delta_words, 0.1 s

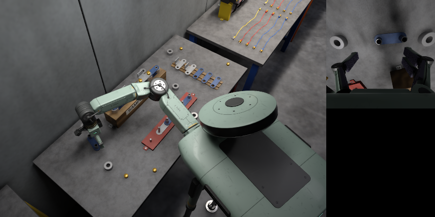R -345 1180 649, 2 100 0, -53 1 85, 109. Base. Camera 1259, 0 81 58, 100 0 0

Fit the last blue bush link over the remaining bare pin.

R left 33 down 14 away 11 ccw 5 B500500500
